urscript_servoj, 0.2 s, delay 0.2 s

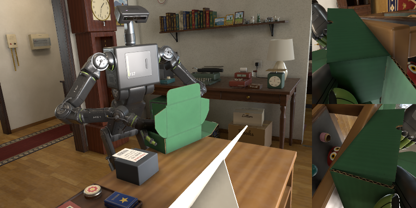R joints 12 45 -36 114 47 -32 -73, 478 -147 35, 82 1 -57, -4 100 -4, 25, tips 8 24 122, 19 67 126, 2 62 125, -13 56 122, -27 57 109. L joints 20 38 -54 117 7 -37 -32, 462 66 33, 83 6 -56, -8 100 -1, 0, tips 14 -39 124, 21 -51 126, 4 -51 123, -13 -51 122, -28 -48 109. Torso joints 420. Base. Camera 1386 -718 490, -82 52 -25, 55 83 -7
servoj([0.2124, 0.7916, -0.6266, 1.9839, 0.8202, -0.5624, -1.2780]) # right
rq_move(189) # right
set_thumb([0.008, 0.024, 0.122]) # right
set_index([0.019, 0.067, 0.126]) # right
set_middle([0.002, 0.062, 0.125]) # right
set_ring([-0.013, 0.056, 0.122]) # right
set_little([-0.027, 0.057, 0.109]) # right
servoj([0.3429, 0.6620, -0.9420, 2.0382, 0.1190, -0.6495, -0.5631]) # left
rq_move(255) # left
set_thumb([0.014, -0.039, 0.124]) # left
set_index([0.021, -0.051, 0.126]) # left
set_middle([0.004, -0.051, 0.123]) # left
set_ring([-0.013, -0.051, 0.122]) # left
set_little([-0.028, -0.048, 0.109]) # left
set_torso([0.420])
set_base([0.000, 0.000, 0.0000])

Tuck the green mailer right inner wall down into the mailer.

servoj([0.2039, 0.7777, -0.6293, 1.9534, 0.7921, -0.5643, -1.2770]) # right
rq_move(231) # right
set_thumb([0.010, 0.028, 0.123]) # right
set_index([0.019, 0.062, 0.125]) # right
set_middle([0.003, 0.058, 0.124]) # right
set_ring([-0.012, 0.055, 0.122]) # right
set_little([-0.027, 0.058, 0.109]) # right
servoj([0.3239, 0.6603, -0.9409, 2.0230, 0.1001, -0.6317, -0.5601]) # left
set_thumb([0.020, -0.075, 0.105]) # left
set_index([0.018, -0.028, 0.115]) # left
set_middle([0.004, -0.045, 0.120]) # left
set_ring([-0.012, -0.046, 0.120]) # left
set_little([-0.027, -0.047, 0.109]) # left
set_base([0.000, 0.000, -0.0003])
